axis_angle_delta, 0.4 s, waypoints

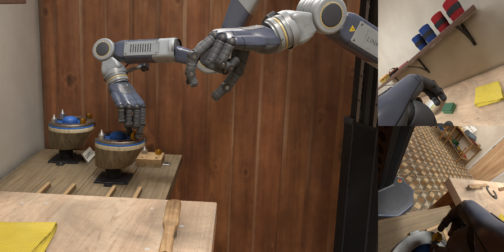R 403 -369 147, 0 0 -100, -21 98 0, 13, tips 15 27 124, 15 67 125, 7 44 74, -10 40 66, -21 39 60. L 453 169 361, 50 -7 -87, -86 7 -50, 36, tips 15 -21 125, 24 -72 125, 6 -72 125, -10 -40 66, -21 -39 59. Base. Camera 847 976 501, -40 -89 -23, -91 41 2

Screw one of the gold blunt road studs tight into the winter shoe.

right position: 0.1 0.0 0.0; rotation: -0.11 0.06 -0.99 1.3; gripper: 0.7; thumb: 0.0 0.5 0.0; index: 0.0 -0.3 0.0; middle: 0.0 0.0 0.0; ring: 0.0 0.0 0.0; little: 0.0 0.0 -0.1
left position: 0.0 0.0 0.0; gripper: 3.5; thumb: 0.0 0.0 0.0; index: 0.0 0.0 0.0; middle: 0.0 0.0 0.0; ring: 0.0 0.0 -0.1; little: 0.0 0.0 0.0
base: 0.0 0.0 0.0
